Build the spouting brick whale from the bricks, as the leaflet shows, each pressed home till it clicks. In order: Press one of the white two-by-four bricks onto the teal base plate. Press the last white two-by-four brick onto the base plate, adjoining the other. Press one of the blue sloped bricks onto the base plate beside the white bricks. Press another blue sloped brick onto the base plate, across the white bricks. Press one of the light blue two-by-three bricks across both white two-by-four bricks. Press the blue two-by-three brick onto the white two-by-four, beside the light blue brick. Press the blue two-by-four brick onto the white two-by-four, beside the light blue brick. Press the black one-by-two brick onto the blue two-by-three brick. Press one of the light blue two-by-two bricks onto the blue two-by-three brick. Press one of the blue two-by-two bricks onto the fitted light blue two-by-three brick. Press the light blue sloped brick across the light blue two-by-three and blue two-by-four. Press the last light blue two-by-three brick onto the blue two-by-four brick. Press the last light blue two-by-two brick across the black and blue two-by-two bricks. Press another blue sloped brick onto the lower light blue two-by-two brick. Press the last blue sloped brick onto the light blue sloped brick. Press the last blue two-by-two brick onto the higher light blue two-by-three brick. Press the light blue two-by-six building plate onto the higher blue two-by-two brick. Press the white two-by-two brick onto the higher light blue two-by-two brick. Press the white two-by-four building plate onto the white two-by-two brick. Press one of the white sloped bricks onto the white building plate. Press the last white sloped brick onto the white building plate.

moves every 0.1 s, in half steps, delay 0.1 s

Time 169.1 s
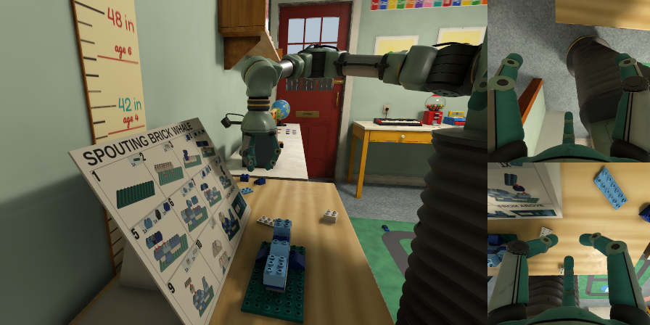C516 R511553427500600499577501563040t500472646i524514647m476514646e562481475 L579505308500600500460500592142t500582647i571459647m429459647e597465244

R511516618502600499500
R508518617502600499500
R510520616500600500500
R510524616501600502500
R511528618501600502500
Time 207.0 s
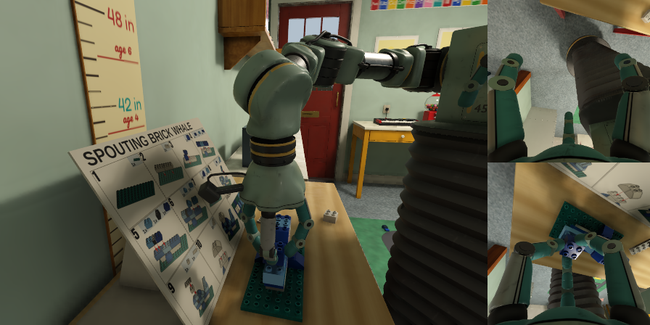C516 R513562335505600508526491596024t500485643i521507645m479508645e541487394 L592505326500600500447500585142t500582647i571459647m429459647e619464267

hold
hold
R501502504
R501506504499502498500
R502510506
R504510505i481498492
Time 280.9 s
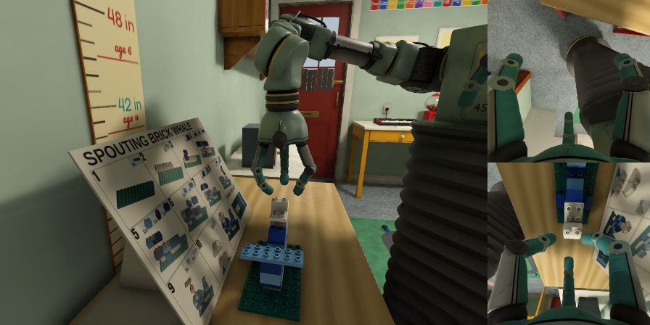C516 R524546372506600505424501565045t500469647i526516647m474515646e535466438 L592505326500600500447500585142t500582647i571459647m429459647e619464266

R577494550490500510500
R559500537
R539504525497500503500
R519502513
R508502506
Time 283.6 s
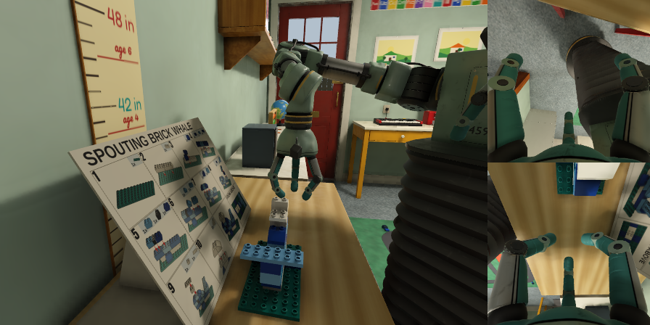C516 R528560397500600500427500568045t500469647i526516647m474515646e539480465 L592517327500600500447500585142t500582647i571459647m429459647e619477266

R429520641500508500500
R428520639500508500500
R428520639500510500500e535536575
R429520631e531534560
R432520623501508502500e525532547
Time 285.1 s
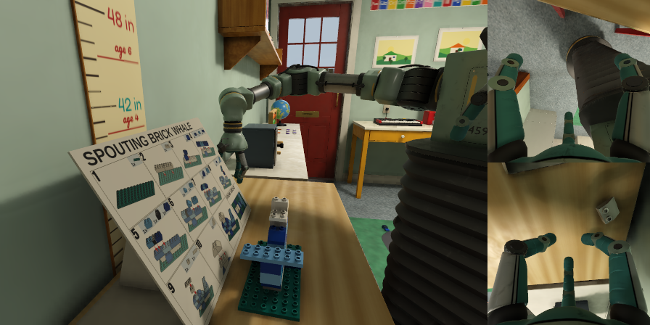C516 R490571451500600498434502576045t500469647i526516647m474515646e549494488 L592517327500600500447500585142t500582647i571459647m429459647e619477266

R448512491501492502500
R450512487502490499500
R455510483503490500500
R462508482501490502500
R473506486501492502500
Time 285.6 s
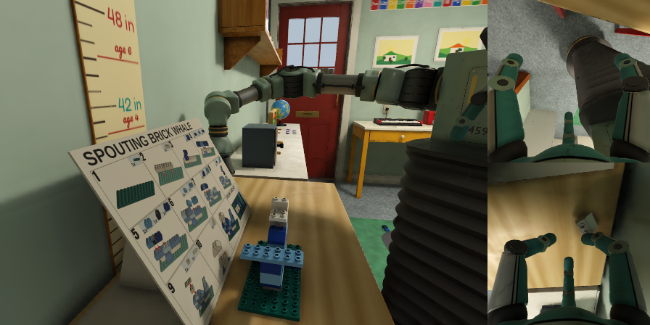C516 R480574448500600500430501571045t500469647i526516647m474515646e542495477 L592517327500600500447500585142t500582647i571459647m429459647e619477266

R481504490 L503498503
hold
R497500500
hold
hold
hold
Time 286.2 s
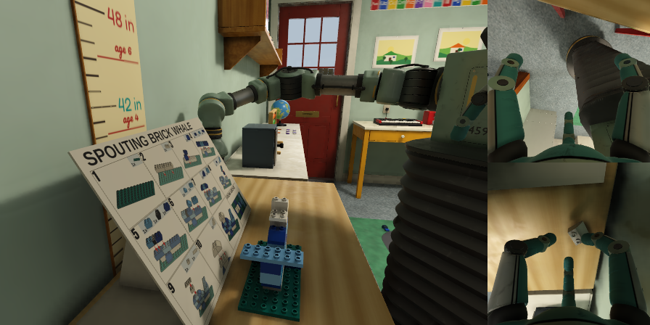C516 R477574446500600500428500570045t500469647i526516647m474515646e540496473 L592517326500600500447500585142t500582647i571459647m429459647e620477266

R501510502
R500520503
R500526503
R501526502
R503518503
R504512502
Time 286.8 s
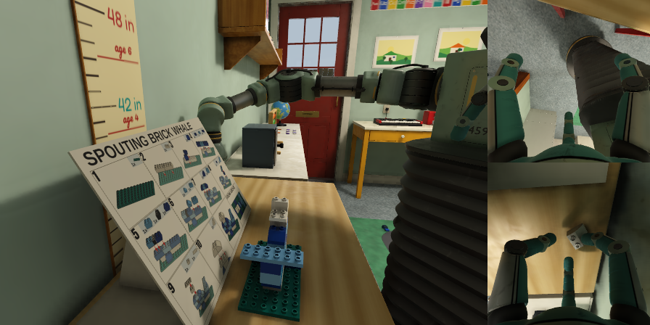C516 R476579446500600500428500570045t500469647i526516647m474515646e540499472 L592517326500600500447500585142t500582647i571459647m429459647e620477266

R509504505
R519502508i501500500
R529502513500498500500
R534500513
R533498515
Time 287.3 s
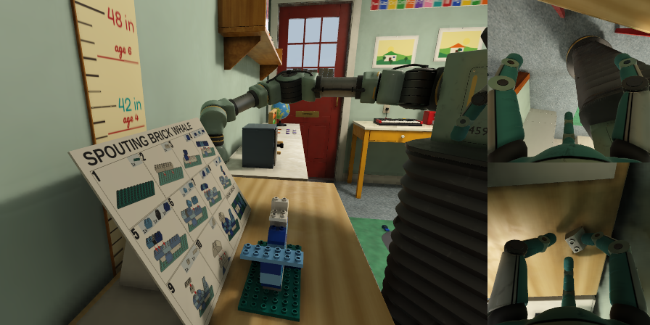C516 R479580447500600500428500569046t500469647i527516647m474515646e542498477 L592517326500600500447500585142t500582647i571459647m429459647e620477266

R527498511
hold
R508496504
R503478503
R497460503
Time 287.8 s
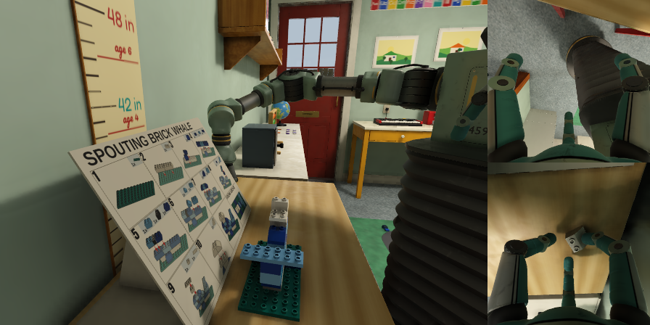C516 R483580448500600500428500569046t500469647i527516647m474515646e544498480 L592517326500600500447500585142t500582647i571459647m429459647e620477266

R482454497
R467464491
R464482491
R472498494
R486504499
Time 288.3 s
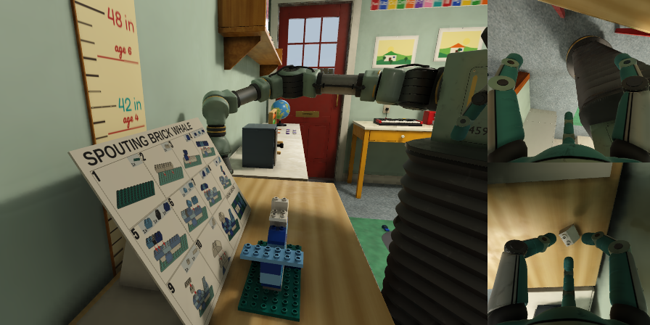C516 R478573447500600500428500569046t500469647i527516647m474515646e541495475 L592517326500600500447500585142t500582647i571459647m429459647e620477266

hold
hold
hold
hold
R500512500500504500500
R497526500500506500500
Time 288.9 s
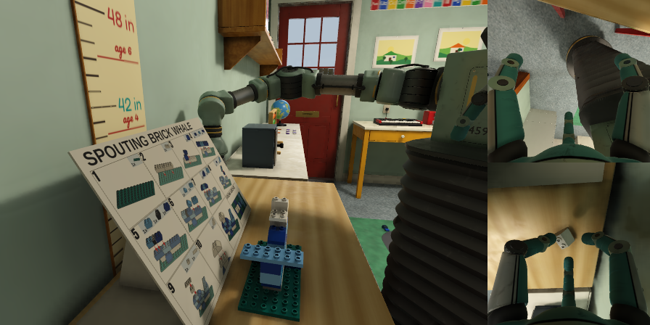C516 R477573447500600500428500569046t500469647i527516647m474515646e541496474 L592517326500600500447500585142t500582647i571459647m429459647e620477266

R499534498500506500500
R500532500
R503524503
R503516503
hold
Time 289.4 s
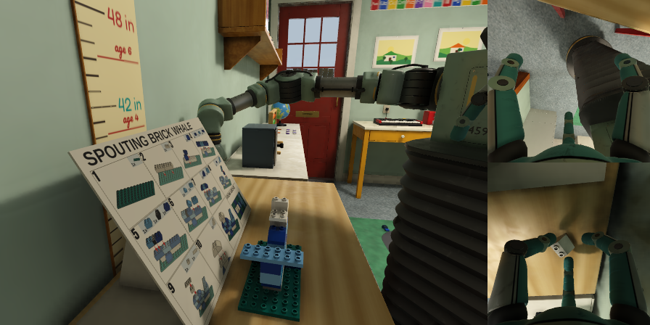C516 R476579446500600500430500571046t500469647i527516647m474515646e540499472 L592517326500600500447500585142t500582647i571459647m429459647e620477266

hold
R501500502
Rt500505500i496498500m503498500
Rt500512500i489494500m510494500
R503500503t500512500
Rt500501499i498499499m502499499
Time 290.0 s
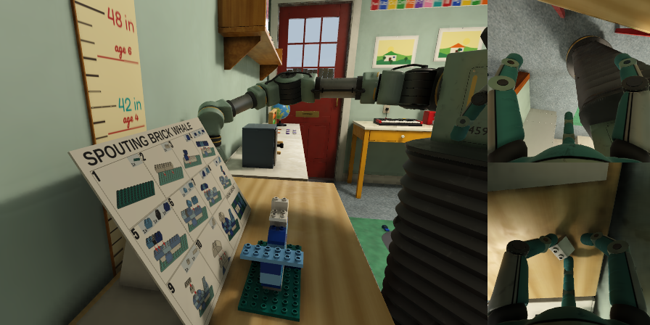C516 R476581446500600500430500571039t500474647i524514647m476514647e540500472 L592517326500600500447500585142t500582647i571459647m429459647e620477266

Rt500505496i495497496m507494495
R503502503t500510494i490494493m514489491
Rt500515494i485491492m517488491
Rt500514494i489493494m515488492
Rt500515494m513485493
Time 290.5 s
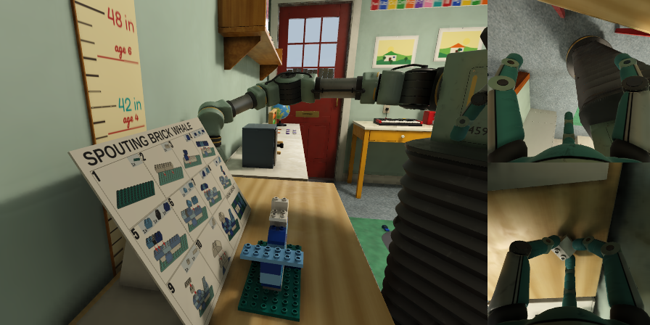C516 R476581446500600500430500571021t500477646i508505640m483515645e540500472 L592517326500600500447500585142t500582647i571459647m429459647e619477266

Ri498499499m510483493
Ri500500501m509482493
hold
Rm509481492
Ri499500499m509480492
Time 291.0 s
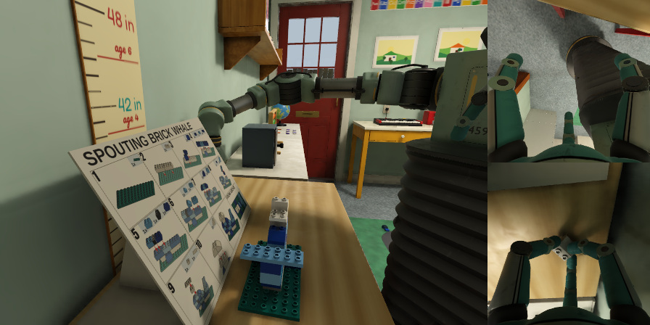C516 R476581446500600500430500571019t500477646i506503639m484516645e540500472 L592517326500600500447500585142t500582647i571459647m429459647e620477266

hold
R501494502
R503488503
R505478503i500500501m509480493
R508472506500498500500
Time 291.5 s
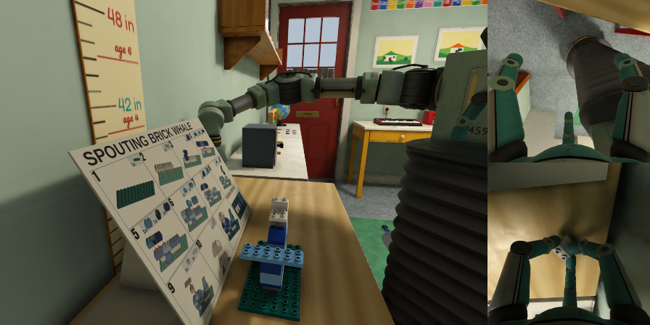C516 R476580446500600500430500571018t500477646i505503638m483515645e540499472 L592517326500600500447500585142t500582647i571459647m429459647e620477266

R518472516500494500500
R527474524500488500500
R537476529497484500500
R541474528497482500500
R545472523497480500500t501514494m512481491
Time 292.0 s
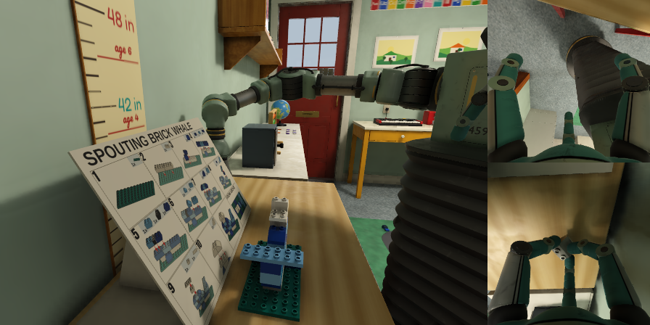C516 R480574450500600499425500566019t500477646i505503639m480513646e544496481 L592517326500600500447500585142t500582647i571459647m429459647e620477266

R544470513500478500500
R545470502500476500500
R544468490502476499500
R545466479502476499500
R546462468502474499500
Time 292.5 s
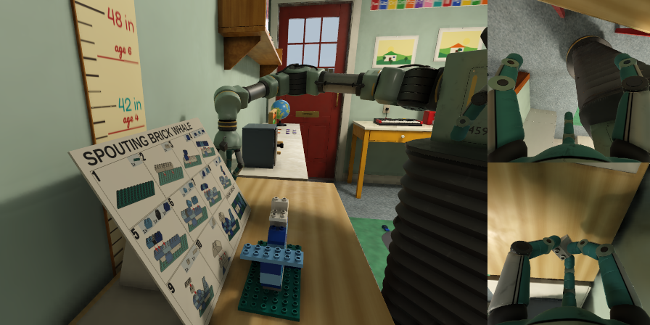C516 R490568451500600499415500553019t500477646i505503639m480513646e550492488 L592517326500600500447500585142t500582647i571459647m429459647e620477266

R550458454502472499500e502472496
R556454439500468500500
R558450416500464500500
R556448395500462500500t501514494m512480490
R544452374502462499500
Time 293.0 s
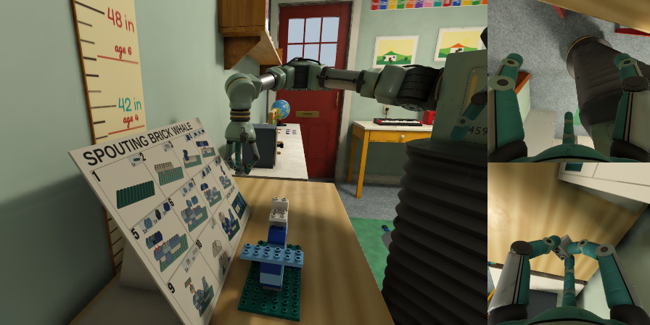C516 R500559438499600500405499532019t500477646i505503639m480513646e550486487 L592517326500600500447500585142t500582647i571459647m429459647e620477266

R534458361502464499500
R527466353499466498500
R529468352499470498500
R530470351499474498500
R530472351499476498500
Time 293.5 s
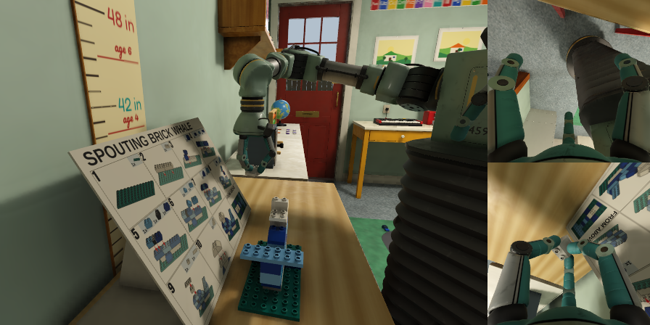C516 R507550407500600501400500507020t500477646i505503639m479513646e540479467 L592517326500600500447500585142t500582647i571459647m429459647e619477266

R533474351499478498500
R533476351499480498500
R533482357500482500500
R532488365502484499500
R527496385503488497500
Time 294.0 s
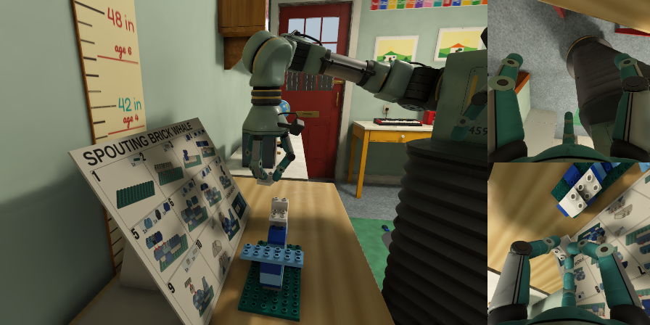C516 R514546375501600501400501491020t500477646i505503639m479513646e535475439 L592517326500600500447500585142t500582647i571459647m429459647e619477266

R522500407503490497500
R515506439503494497500
R508506465502496499500
R504504486
hold
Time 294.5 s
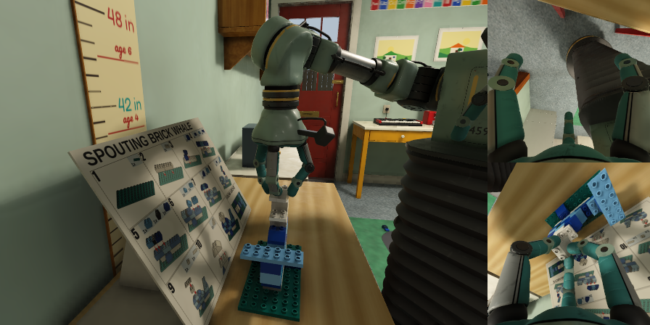C516 R517546358503600504401503486020t500477646i505503639m479513646e536476424 L592517326500600500447500585142t500582647i571459647m429459647e619476266

R501500502
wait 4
R501498504
hold
hold
R503500503498482504500
R503502500496468508500
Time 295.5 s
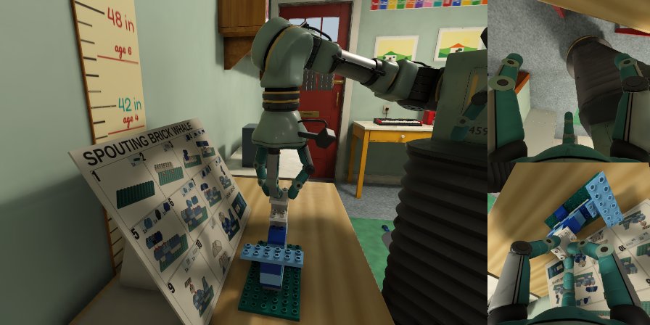C516 R517547358502600504401503484020t500477646i505503639m479513646e536476424 L592517326500600500447500585142t500582647i571459647m429459647e619477266

R503512500496468508500
R504520502
R504524505498494501500
R502522506
R501516507
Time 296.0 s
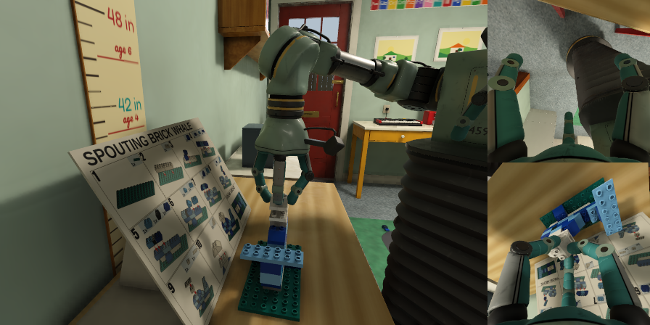C516 R517550358498600502405499470020t500477646i505503639m479513646e535477425 L592517326500600500447500585142t500582647i571459647m429459647e619477266

R501512504
R501508504
R503508503
hold
hold
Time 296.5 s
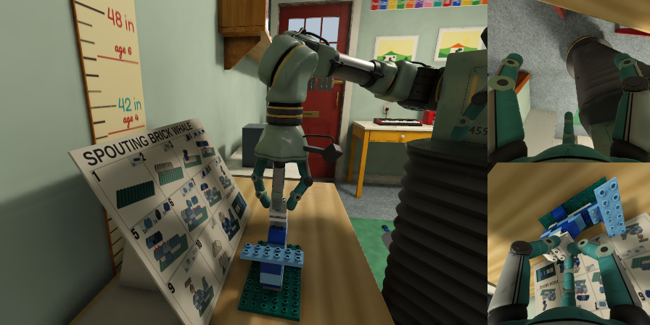C516 R517553358498600502405499470020t500477646i505503639m479513646e535479425 L592517326500600500447500585142t500582647i571459647m429459647e619477266

hold
R504500502
R506500501
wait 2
R501500504
hold
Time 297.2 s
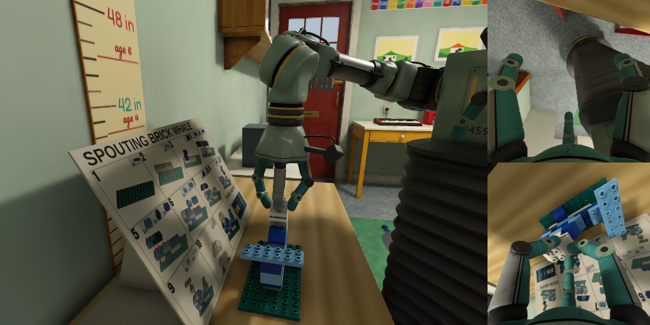C516 R518553358498600502405499470020t500477646i505503639m479512646e535479425 L592517326500600500447500585142t500582647i571459647m429459647e619477266

Rt501513495
hold
hold
R501504504496500501500
R502506506491500502500
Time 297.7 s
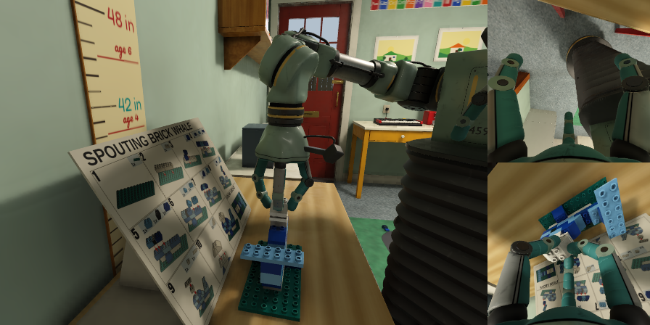C516 R517553358498600502405499470020t500476646i505503639m479512646e535479425 L592517326500600500447500585142t500582647i571459647m429459647e619477266

R501508507488500502500
R502510509487500503500
R501514507488500502500
R502516509491500502500
R501518507
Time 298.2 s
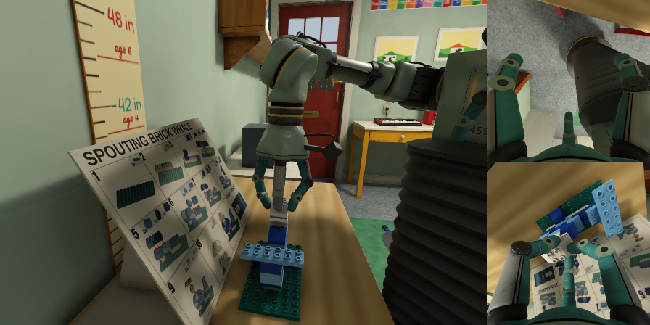C516 R518553358496600495405495470020t500476646i505503639m479512646e534481430 L592517326500600500447500585142t500582647i571459647m429459647e619477266

R501518507496500501500
hold
hold
hold
R501518504510498500500
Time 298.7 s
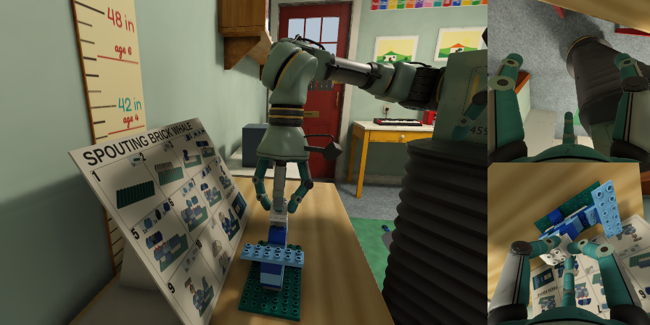C516 R518554358496600492405493471019t500477646i505503639m479513646e534482432 L592517326500600500447500585142t500582647i571459647m429459647e619477266

R501520504516498500500
Rt500514494m518489492
R501518507507500499500
R501518507
hold
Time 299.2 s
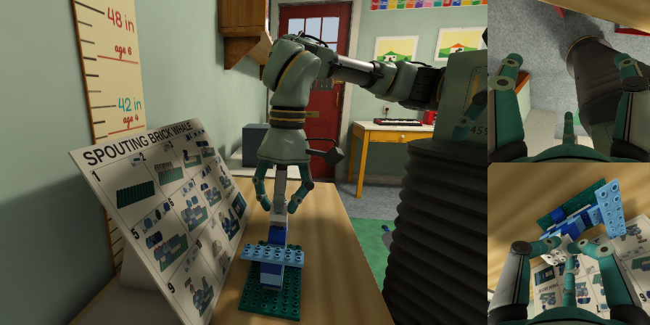C516 R518554358496600499405496470019t500478645i505503639m481515645e534480428 L592517326500600500447500585142t500582647i571459647m429459647e619477266

hold
R499508506t500510497m513490494
R499500506t500503499m504496498
R499498506t500499500i501500500m499500500
R498498504t500498500i502501500m498500500
R501496504t500496500i503502500m498501500
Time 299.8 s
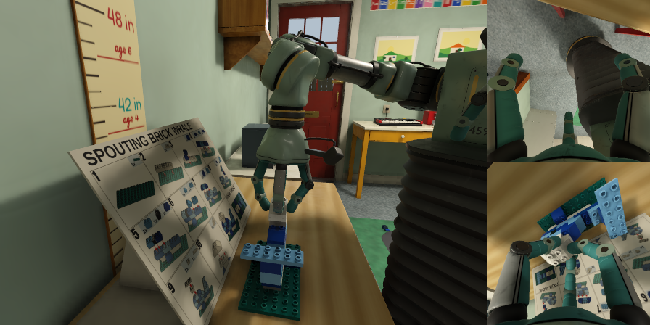C516 R518554359497600499405497470022t500477645i506504639m479517646e534480428 L591517326500600500447500585142t500582647i571459647m429459647e619477266

Rt500496500i504503501m497501500
R503492503t500493501i513508505m494501501
R501490502t500495501i515509506m495500501
R501482502i515508506m497498501
R503472503t500496500i512506503m497500500
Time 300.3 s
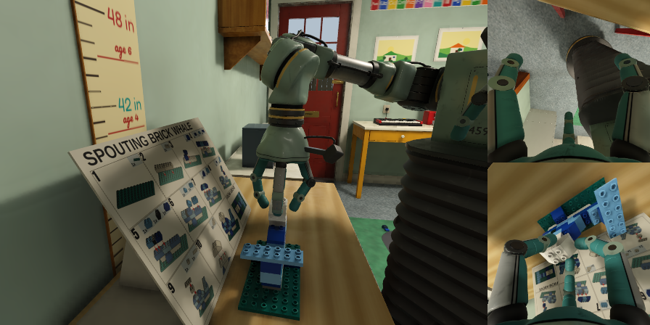C516 R517553359496600499405496470041t500470646i520512645m474517647e534479428 L592517326500600500447500585142t500582647i571459647m429459647e619476266

R503454503t500488501i516508502m490504500
R505434503t500480501i520511501m483509500
R512402505t500475501i524514501m478512500
R528374508t500481500i519511500m482510500
R551362515502500499500
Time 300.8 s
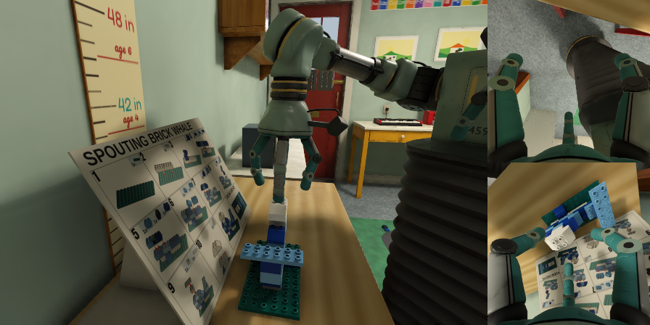C516 R519537359496600499405496470094t500444647i547527647m453527647e537470429 L592517326500600500447500585142t500582647i571459647m429459647e619477266

R576372520502500496500
R593404525
R593436525501500494500
R575470522502500496500
R551488515502500496500
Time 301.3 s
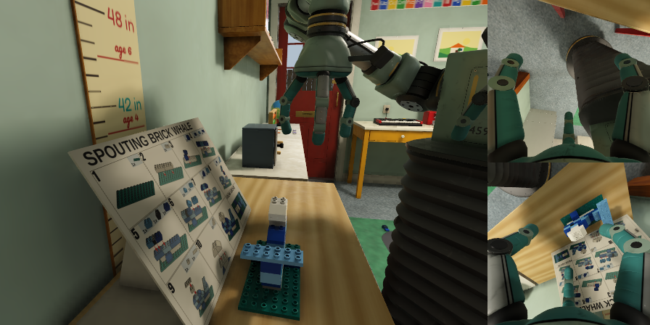C516 R535518362498600499405498469103t500440647i552530647m448530647e542458434 L592517326500600500447500585142t500582647i571459647m429459647e619477266

R529500510
hold
hold
hold
hold
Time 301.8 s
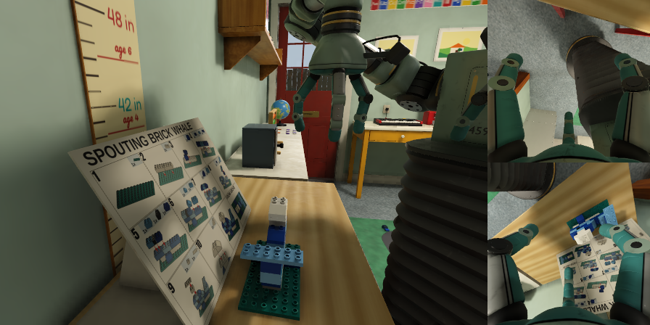C516 R540518364500600500405500470103t500440647i552530647m448530647e543457435 L592517326500600500447500585142t500582647i571459647m429459647e619477266

hold
hold
hold
hold
hold
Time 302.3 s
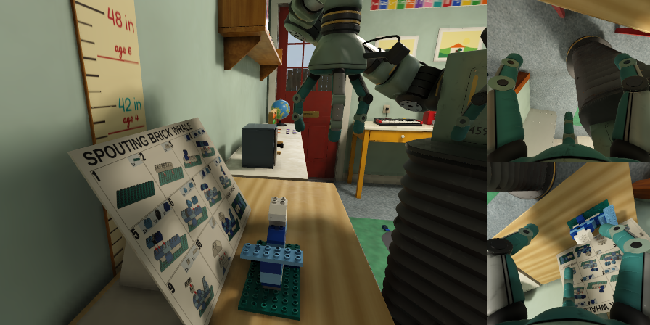C516 R540518364500600500405500470103t500440647i552530647m448530647e543457435 L592517326500600500447500585142t500582647i571459647m429459647e619477266

done
